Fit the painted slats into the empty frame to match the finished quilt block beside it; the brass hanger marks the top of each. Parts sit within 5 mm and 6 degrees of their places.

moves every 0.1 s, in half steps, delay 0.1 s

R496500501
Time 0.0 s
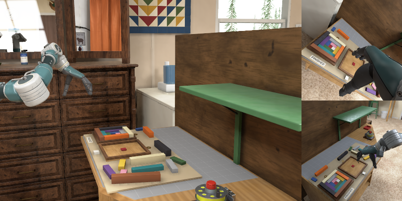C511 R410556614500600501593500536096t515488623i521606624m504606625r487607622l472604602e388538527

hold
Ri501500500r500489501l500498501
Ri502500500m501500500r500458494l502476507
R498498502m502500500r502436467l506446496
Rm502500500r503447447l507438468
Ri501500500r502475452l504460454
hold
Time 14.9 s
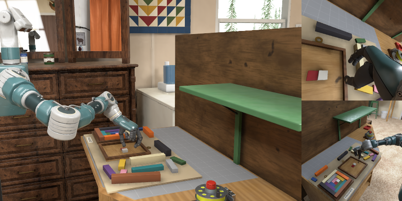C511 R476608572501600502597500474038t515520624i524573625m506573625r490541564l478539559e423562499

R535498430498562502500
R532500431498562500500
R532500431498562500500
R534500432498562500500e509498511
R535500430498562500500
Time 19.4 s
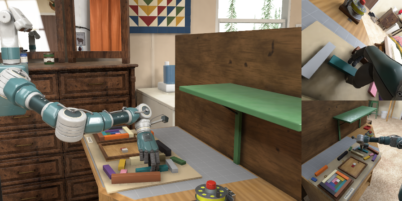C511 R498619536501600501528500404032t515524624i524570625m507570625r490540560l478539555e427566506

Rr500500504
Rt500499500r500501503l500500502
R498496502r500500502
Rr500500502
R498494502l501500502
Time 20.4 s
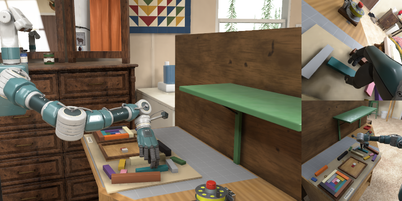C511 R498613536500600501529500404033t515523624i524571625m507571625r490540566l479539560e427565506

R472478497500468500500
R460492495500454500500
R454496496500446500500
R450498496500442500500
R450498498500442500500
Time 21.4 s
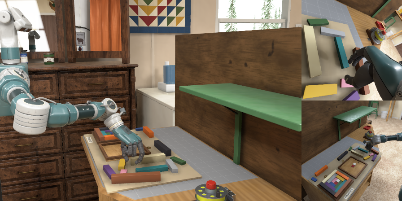C511 R478610534501600500592499461033t515523624i524571625m507571625r490540566l479539560e405551479

R458502497502452500500
R470502498502464500500
R480500500500476500500
R490500499500488500500
hold
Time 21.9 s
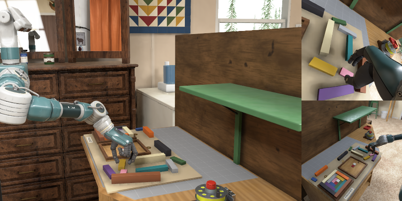C511 R471610533501600500600499494033t515523624i524571625m507571625r490540566l479539560e394541472

hold
R498498502
R498500502
R500508502
R500522500500502500500
R500530500
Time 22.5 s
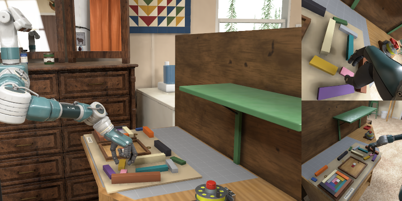C511 R471611533501600501600499495033t515523624i524571625m507571625r490540566l479539560e393541472

R498534500
R498528502
R496524502t500501500i500498500m500498500
R498514502t500504500i500496500m500496500
R498508500
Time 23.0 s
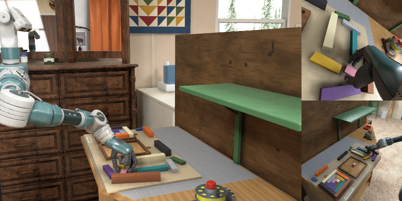C511 R471619533501600501600500494032t515523624i524570625m507570625r490540566l479539560e395544473

Ri500496500m500496500
R498500502t500503500i500496500m500496500
Ri500496500m500496500
Rt500500501
Rt501505499l500500499
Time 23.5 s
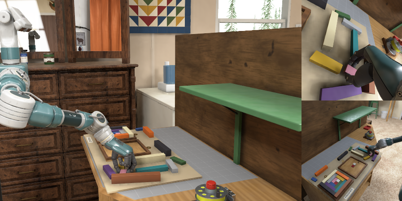C511 R471620533501600501600499494023t515527624i524565625m507565625r490540566l479539560e395544473

Rt502512497i499496498m499496498r500500497l500500497
R498496502t502517495i499494498m499494497
R498488502
R498476502t501516496i499491498m500492497r500500497l501500498
R498460504l501501498
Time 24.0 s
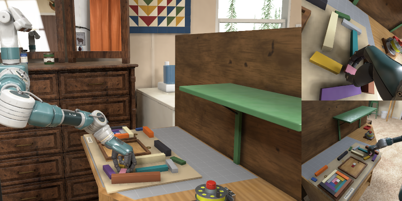C511 R471618533501600501600499494021t515529624i524564625m506564625r491540563l479539556e395544473

R499448512500498500500r500500497l501501498
R500452532500494502500r499500497l500500498
R501468557498490504500
R502484581498488504500r500501497l500500498e549534528
R502494597498486504500e560546539
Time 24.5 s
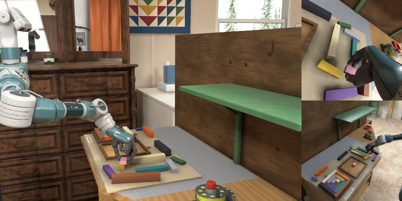C511 R471609543499600500600501500020t515528624i524564625m507564625r490540559l479540553e400547475

R503498605500484504500e565548548
R503502607499482506500r499501499l500501499
R503498607499482506500
R503498607499482506500
R503498607500484504500t501516495r500501499l500501499
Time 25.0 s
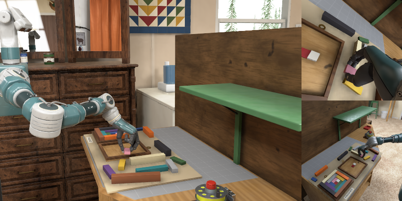C511 R472609567494600499599506513020t515528624i524564625m507564625r490541557l478541552e413557487

R501500605500484504500
R502502603500484504500e553524579
R502506599499484506500e547518576
R502512583500486504500
R501516561500490502500
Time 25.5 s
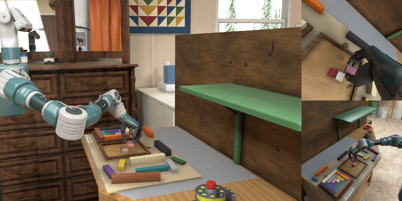C511 R473610593490599497596511527020t514529624i524564625m507564625r490542556l478542551e428564507

R500512534
R498508514500498500500
hold
hold
hold
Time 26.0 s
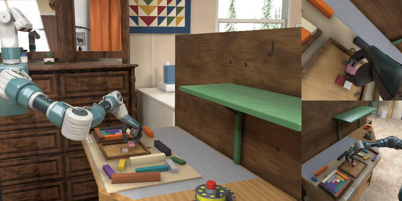C511 R474612599489599496595512530020t514529624i524564625m507564625r490542556l478542551e431567514

R496506502502502500500
R494512501
R492518501
R494518501
R494516501
R492512499
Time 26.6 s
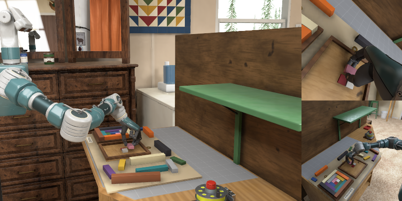C511 R473616599489599497595512530020t514529624i524564625m507564625r490542556l478542551e430569513

R492508499
R496506500
hold
hold
hold
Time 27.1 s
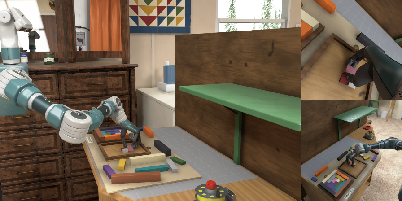C511 R472618599489599497595512530020t514529624i524564625m507564625r490542556l478542551e429570513

R498500502t501508498i499496499m500496499
Rt501500500i500499500m500499500
Rt500499500i500501500m500501500
Rt500498500i500502500m500502500
Rt500498500i500503500m500503500
R496496502t500498500i500503500m500503500
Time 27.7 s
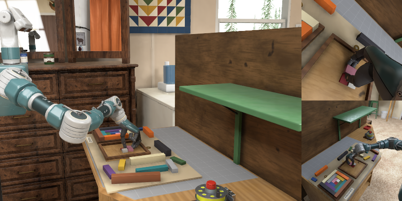C511 R472618599489599497595512530024t515527624i524565625m507566625r490542556l478542551e429570513

R496486500t500495500i500505500m500504500r500500503l501498502
R498472502t500496500m500504500r500499504l500499502
R500458514r500497505l501498506
R502452532i500502500m500502500r500499506l500500504
R507462561500498498500t501493500i500507500m500507500l500499502
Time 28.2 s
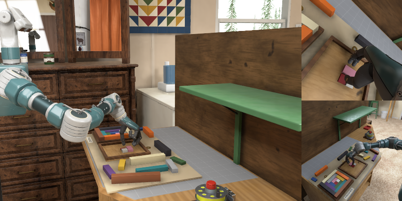C511 R472612601489599497595512530034t514522624i524571625m507571625r490540561l479540555e431568516

R510480586500496496500t501488500i500512500m500512500r500501503l500500502e531498574
R511494606501496494500t500486500i500514500m499514500r500500502e531500590
R511498612503496494500r500500502
R510498614503496494500t500495500l500500502
R510498614503496494500i500501500m500501500
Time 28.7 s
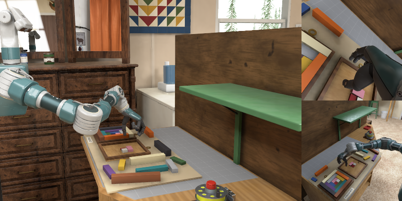C511 R475608622491600498594509532061t515509624i524585626m506585625r490540565l478540558e438568533

R510498614503496494500
R510500614503494494500l501499501
R513498612e497486606
R512498614503496494500e491480610
R512498614503496494500e483478611
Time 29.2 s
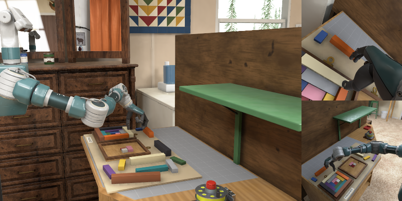C511 R478608650495600499593505536064t515507624i524586626m506586625r490540566l479539560e439567560

R510502614503494494500e474478614
R511506608503496494500e470464611
R510508600503496494500e467448607
R509506574503498494500e469452587
R506502547e472468561
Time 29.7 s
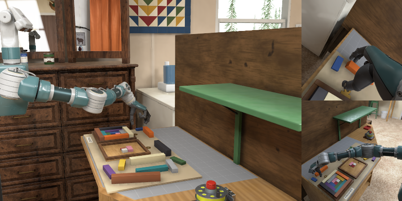C511 R482610679498600500592502540064t515507624i524586626m506586625r490540566l479539560e433559589

R502502520
hold
R498500498500500498500
hold
hold
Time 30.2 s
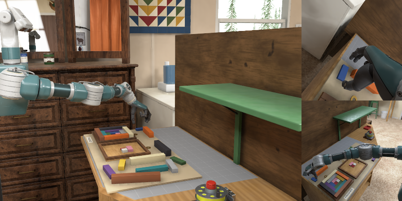C511 R483610685500600501592500540064t515507624i524586626m506586625r490540566l479539560e429554597

hold
hold
R498498498
hold
R498500498
R498500498
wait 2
R494510499500498500500
R492522499
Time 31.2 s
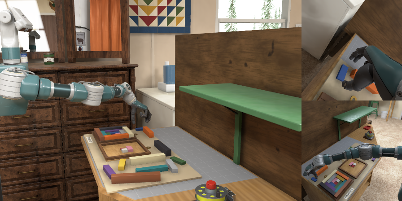C511 R483610685500600501591499540064t515507624i524586626m506586625r490540566l479539560e429555596

R492532497
R496532500
R496530500
R496524500t500504500i500498500m500497500
R498514500500498500500t500506500i500492500m500492500
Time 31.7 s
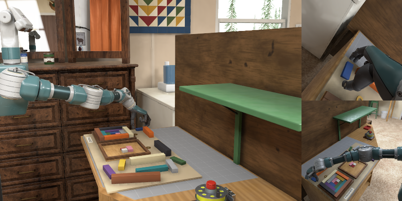C511 R482619685500600501591499541064t515507624i524586626m506586625r490540566l479539560e428559597

R498508498i500490500m500494500
Rt500505500i500496500m500495500
Rt500504500i500496500m500496500
R498500500t500504500
Rt499500500i500499500m500499500
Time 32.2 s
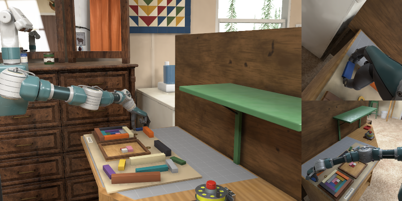C511 R482620685500600501591500542050t515514624i524578626m506578625r490540566l479539560e427559597

Rt500507499i500497499m500498499r500500499l500500499
Rt501514499i499494499m500495499r500500497l500500497
R496498500t502518498i499492499m500492498l501500497
R496486498r500500497
R498474498t501518497i499490499m500490498r500500497l501501497
R498456496t501517497
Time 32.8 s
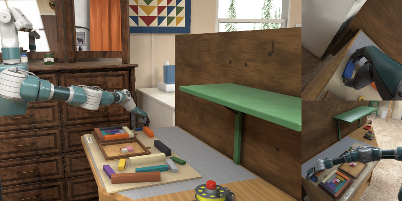C511 R482619685500600501591500542047t515516624i524577625m506577625r490540563l479539557e428559597

R495446491t501516497m500491498r500500497
R493448475500502500500t501515498i499491499r500500497l500500498e528476465
R489462454t501514498i500492499m500493499l500500498e537484444
R485478426500504500500i500493499r500501497l500500498e545496415
R479492407500504502500t500513498m500494499l500501498e542504398
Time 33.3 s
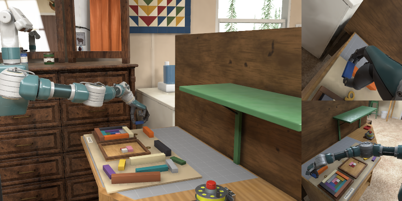C511 R481608680500600501591499541047t515515624i524576626m506577625r490540559l479540553e434554589

R476500396500504502500t500512499i499494499
R474500394500504502500t500511499m500495499r499501499
R474502394500504500500t501510499l500501499
R476500394500504500500r499501499
R476500396500506502500i500495500r500501499e506500398
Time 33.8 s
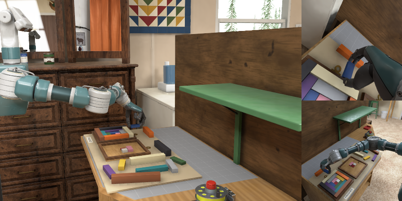C511 R476607655501600501593499538047t515515624i524576625m507577626r490542557l479541551e442556561

R476500396t501511499
R476500396500504502500r500501499
R476502396500504502500
R476500396500506500500
R476500398t501509499i499496499m499496499e476490402
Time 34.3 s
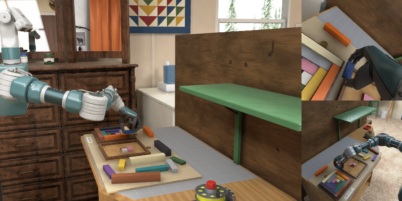C511 R470607628500600502594499534047t515515625i524576626m507577626r490543556l478542551e441557535

R477508407498504502500t501508499r500500501l500500501
R481514421t501507499
R486522448500502502500t501509499i500495499
R491522471500502500500t501513498i500494499m500495498
R495520489t501515498i499493499m500494498
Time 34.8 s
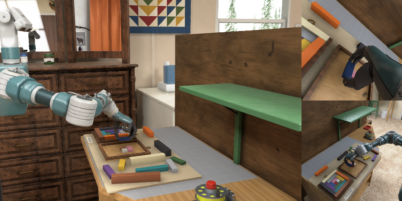C511 R466610606500600502595499531047t516514624i524576625m506577625r490543557l478542552e435556514

R498512498t501516498r500500499
Ri499492499m500493499l500500499
hold
hold
hold
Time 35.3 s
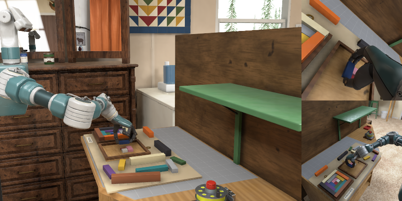C511 R466613605500600502595500530047t516515624i524576625m506577625r490543556l478542551e434557513

Rt500514498i500493499r500501500
R498498504
Rt500513498m500494498
Ri499494499
Rt500512499
Rm500495499
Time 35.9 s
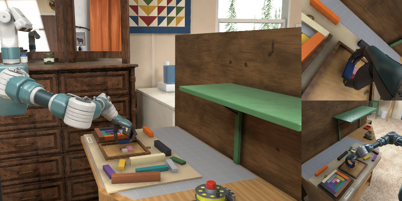C511 R466613605500600502595500530047t515515624i524576625m506577625r490543556l478542551e434557513

R498500502t501514498i499493499m500494499
R500506500t501515498
R502512500498500500500
R502518500t501514498
R500518500
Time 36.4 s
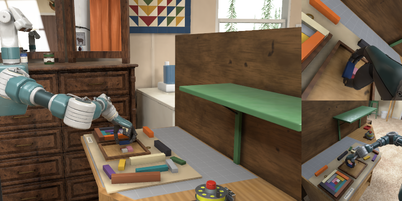C511 R466614605500600501595500530047t515515624i524576625m506577625r490543556l478542551e434558513

R498516498
R499510494
R498508496
R498506498
R498504502
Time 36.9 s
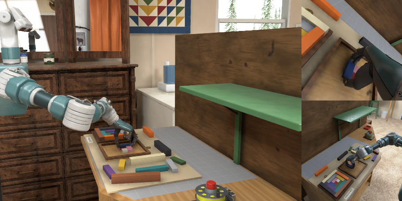C511 R466618604500600501595500530047t515515624i524576625m506577625r490543556l478542551e433559513

hold
Rt501513498i500494499
hold
Rt500510499i500495500m500496499
Rt500503500i500498500m500498500
R498500502t500499500i499500500m500501500
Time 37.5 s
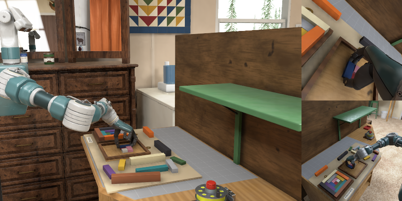C511 R466618604500600501595500530047t515515624i524577625m506577625r490543556l478542551e433560513

Rt500499500i499501500m500501500
R498498502t500498500i500502500m500502500
Rt500498500i500503500m500503500
R498494500t500495500i500506500m500506500r500499501l500499501
R498486500t500496500r500500503
R500474500t500498500i500504500r500499505l501498505e504480497
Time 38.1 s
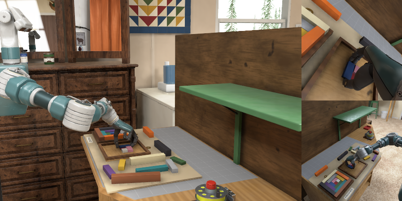C511 R466617604500600501595500530059t515509624i523583626m506583625r490543557l478541551e433559513

R507458495500506498500r500497505l501499504
R520450486500512500500t500498500i500503500m500503500r500498506l501499506
R542460469500526500500t500493500i500508500m500508500r500500503
R564478453500540500500t500487500i500513500m500513500r500500503l501499504
R580492441498550500500t500487500i500512500m500513500r500500502l500500502
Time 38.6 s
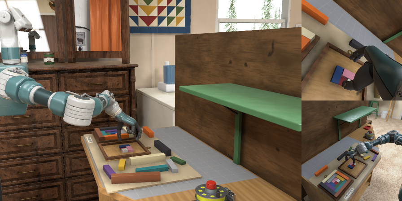C511 R473609599500600501598500518069t515505625i524589626m506589625r490541564l479539558e434555512

R588498436498554500500m500508500
R591498434500556500500t500497500i500503500e507494511
R590498434500556500500
R590498434498554498500
R589500434498554498500
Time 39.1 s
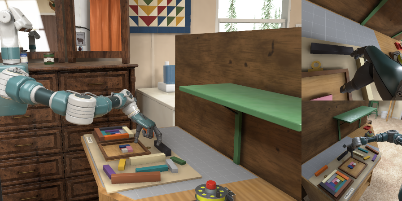C511 R498608581500600501594501466090t515494625i524599626m506599625r490541565l478539559e436554515

R590498434498556498500
R590498434500556500500e520496549
R586504438498554500500e521494559
R579506443498548498500
R557506459498536498500
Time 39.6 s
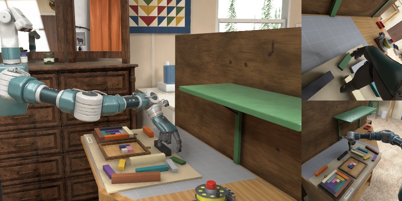C511 R521609564499600501568501427090t515494625i524599626m506599625r490541566l478539559e440553527

R538504472498524498500
R516500488498512498500
hold
hold
hold
